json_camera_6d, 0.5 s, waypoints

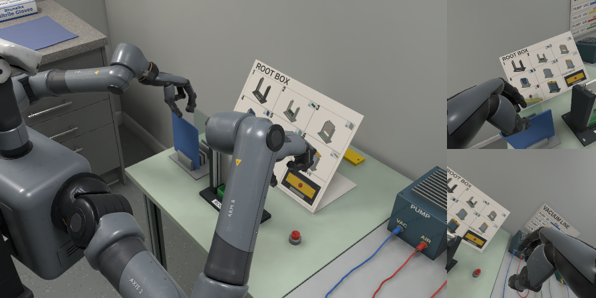R 131 46 979, 20 69 69, 83 -50 25, 54, tips 17 11 124, 27 81 125, 6 82 125, -13 40 66. L -113 -112 1370, 27 87 40, -76 45 -46, 20, tips 16 -29 124, 25 -65 125, 6 -65 124, -13 -40 66. Base. Camera 943, 0 -80 -60
{"right": {"position": [0.131, 0.046, 0.979], "rotation": [-0.520, -0.523, 0.676, 0.830, -0.496, 0.255], "gripper": 0.054, "thumb": [0.017, 0.011, 0.124], "index": [0.027, 0.081, 0.125], "middle": [0.006, 0.082, 0.125], "ring": [-0.013, 0.040, 0.066]}, "left": {"position": [-0.113, -0.112, 1.370], "rotation": [0.585, 0.179, -0.791, -0.763, 0.450, -0.463], "gripper": 0.020, "thumb": [0.016, -0.029, 0.124], "index": [0.025, -0.065, 0.125], "middle": [0.006, -0.065, 0.124], "ring": [-0.013, -0.040, 0.066]}, "base": [0.000, 0.000, 0.000]}

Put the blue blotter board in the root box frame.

{"right": {"position": [0.131, 0.047, 0.979], "rotation": [-0.526, -0.524, 0.670, 0.828, -0.496, 0.262], "gripper": 0.054, "thumb": [0.017, 0.011, 0.124], "index": [0.027, 0.081, 0.125], "middle": [0.006, 0.082, 0.125], "ring": [-0.013, 0.040, 0.066]}, "left": {"position": [-0.112, -0.087, 1.389], "rotation": [0.588, 0.180, -0.789, -0.762, 0.450, -0.465], "gripper": 0.020, "thumb": [0.016, -0.029, 0.124], "index": [0.025, -0.065, 0.125], "middle": [0.006, -0.065, 0.124], "ring": [-0.013, -0.041, 0.066]}, "base": [0.000, 0.000, 0.000]}
